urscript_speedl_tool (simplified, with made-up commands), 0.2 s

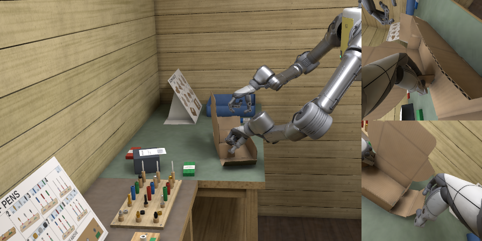R 270 580 2122, -14 99 -1, -99 -14 -9, 28, tips 15 20 122, 17 81 123, 7 47 80, -11 43 71. L 182 681 1842, -64 76 -7, 16 5 -99, 0, tips 18 -43 122, 20 -56 123, 7 -49 68, -11 -46 60. Base. Camera 720, -1 27 96, 100 5 0

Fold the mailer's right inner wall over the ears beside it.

right: speedl(in_tool([-0.166, -0.085, 0.084, -0.19, -0.03, 0.20]), a=5)
right: rq_move(186)
right: set_thumb([0.000, 0.000, 0.000])
right: set_index([0.000, 0.000, 0.000])
right: set_middle([0.000, 0.000, 0.000])
right: set_ring([0.000, 0.000, 0.000])
left: speedl(in_tool([0.000, -0.001, -0.001, 0.00, 0.00, 0.00]), a=5)
left: rq_move(255)
left: set_thumb([0.000, 0.000, 0.000])
left: set_index([0.000, 0.000, 0.000])
left: set_middle([0.000, 0.000, 0.000])
left: set_ring([0.000, 0.000, 0.000])
set_base([0.000, 0.000, 0.00])
